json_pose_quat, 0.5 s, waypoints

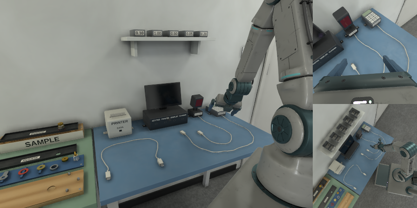R 411 -329 149, 47 -42 -77, -78 -60 -15, 110. Camera 52 475 503, 68 -63 -36, -68 -73 0
{"arm": {"position": [0.411, -0.329, 0.149], "rotation": [0.081, 0.834, -0.438, 0.326], "gripper": 0.110}}

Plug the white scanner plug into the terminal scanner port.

{"arm": {"position": [0.448, -0.257, 0.087], "rotation": [0.057, 0.918, -0.135, 0.368]}}
